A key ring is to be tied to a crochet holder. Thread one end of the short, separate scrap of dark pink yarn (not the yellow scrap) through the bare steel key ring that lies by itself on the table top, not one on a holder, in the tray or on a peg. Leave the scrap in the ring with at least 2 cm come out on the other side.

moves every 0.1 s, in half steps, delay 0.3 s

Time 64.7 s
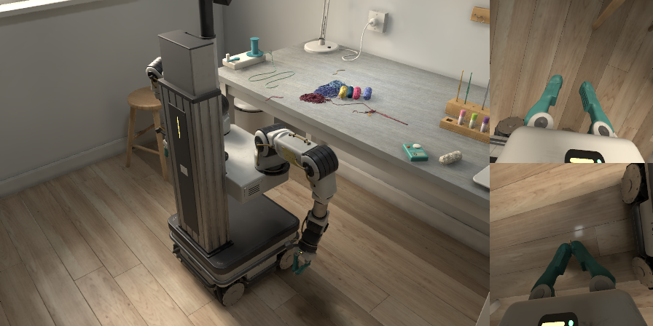C533 R541796523464589471437500578000e554675518 L403781711475593527573500569027e412658674

R501458501e500458500 L500458500e500458500
R501456501e500456500 L500454500e500456500
R500456500e500456500 L501456501e500456500
R500456500e500456500 L501456501e500458500
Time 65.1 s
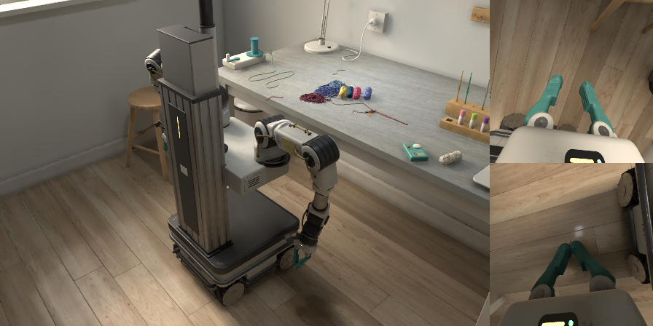C533 R541788522464589471437500578000e554666518 L403772711475593527573500569027e412649674

R500458500e500458500 L500458500e500460500
R500456500e500458500 L500456500e500456500
R500458500e500458500 L501458499e499458501
R500454500e500456500 L501454501e500456500
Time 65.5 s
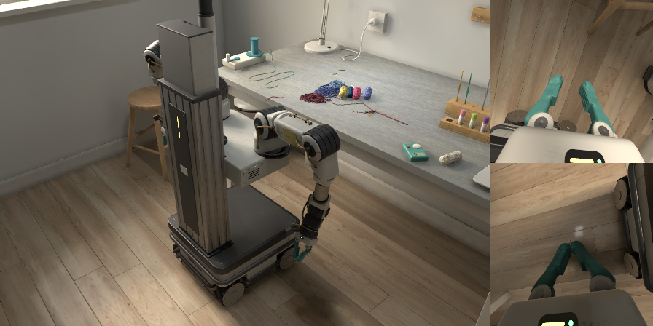C533 R541779523464589471437500578000e554657518 L403763711475593527573500569027e412640674

R503454500e500456500 L500454500e500456500
R503454500e500456500 L500454500e500456500
R500454500e500456500 L500454500e500456500
R500456500e500456500 L501456501e500456500
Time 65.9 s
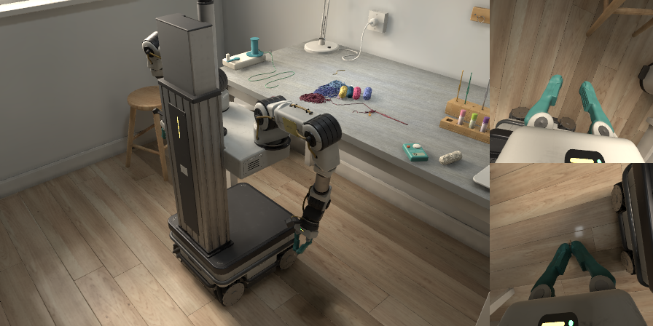C533 R541770523464589471437500578000e554648518 L403754711475593527573500569027e412631674

R500456500e500458500 L501458501e500458500
R501460501e500460500 L501458501e500460500
R501458501e500460500 L500458500e500458500
R500456500e500458500 L500456500e500456500
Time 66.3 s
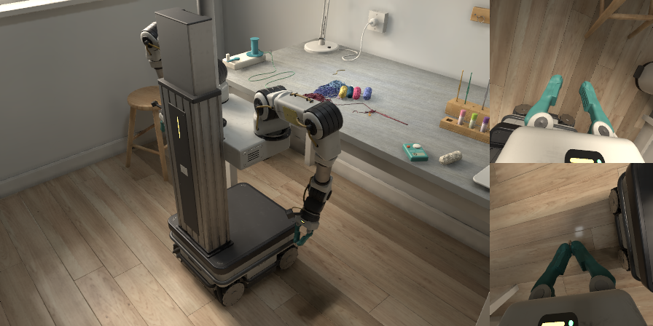C533 R541761522464589471437500578000e554639518 L403745711475593527573500569027e412622674

R500456500e500458500 L500458500e499458501
R500458500e500458500 L501456501e499458501
R500454500e501454501 L501454501e500454500
R500452500e500454500 L500452500e501454499
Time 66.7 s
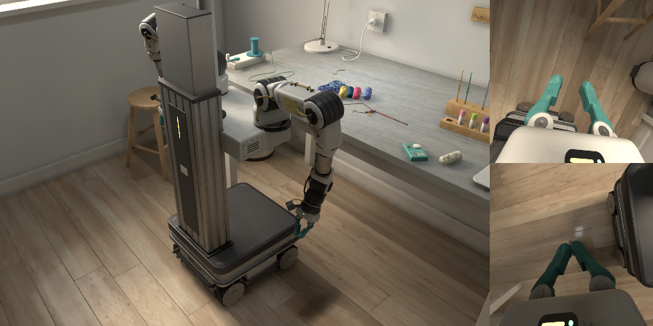C533 R541752523464589471437500578000e554631518 L403737711475593527573500569027e412614674

R501454501e500456500 L501456499e500456500
R501458501e500458500 L501456499e500458500
R501456501e500458500 L501456501e500456500
R500458500e500458500 L501456501e500458500
